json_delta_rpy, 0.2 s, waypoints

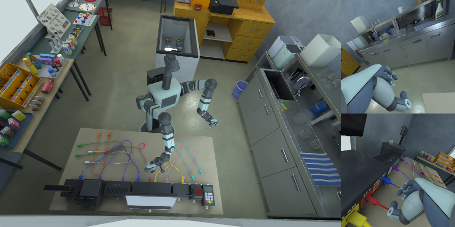R 544 -373 86, 35 -25 -90, -59 -81 0, 9, tips 15 24 90, 15 55 91, 6 36 63, -8 34 56. L 458 308 133, 42 -1 -91, 0 -100 1, 22, tips 14 -15 91, 13 -63 92, 6 -36 63, -8 -34 55. Base. Camera 795 -494 1336, -43 35 -83, 48 87 12

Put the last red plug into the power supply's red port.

{"right": {"position": {"x": -36.6, "y": -12.9, "z": 12.6}, "rotation": {"roll": 0.0, "pitch": 0.0, "yaw": -5.5}, "grip": 0.12, "thumb": {"thumb_x": 0.4, "thumb_y": 0.4, "thumb_z": 0.4}, "index": {"index_x": 0.0, "index_y": 0.2, "index_z": 0.0}, "middle": {"middle_x": 0.0, "middle_y": 0.0, "middle_z": 0.1}, "ring": {"ring_x": 0.0, "ring_y": -0.4, "ring_z": -0.3}}, "left": {"position": {"x": 0.1, "y": 0.3, "z": -0.1}, "thumb": {"thumb_x": -0.1, "thumb_y": 0.2, "thumb_z": 0.0}, "index": {"index_x": -0.1, "index_y": -0.1, "index_z": 0.0}, "middle": {"middle_x": 0.0, "middle_y": 0.0, "middle_z": 0.1}, "ring": {"ring_x": 0.0, "ring_y": 0.4, "ring_z": -0.7}}, "base": {"forward": 0.2, "left": 0.0, "turn_left": 0.0}}
